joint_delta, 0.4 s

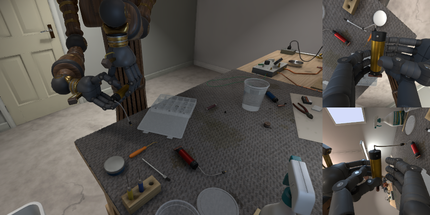R joints 29 -10 53 84 -62 82, 691 85 264, 38 93 0, 0 0 -100, 44, tips 0 -32 145, 23 30 146, 0 30 146, -23 30 146. L joints 47 -13 63 -10 -110 74, 674 111 268, 0 0 -100, -39 -92 0, 22, tips 0 21 144, 23 -19 147, 0 -19 147, -23 -19 147. Torso joints 916. Camera 1251 217 543, -85 2 -53, 5 100 -4

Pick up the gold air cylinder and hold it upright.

R500500501500500500501t500500500i500500500m500500500r500500500 L495487507489497505485t500481492i500511496m500511497r500512496
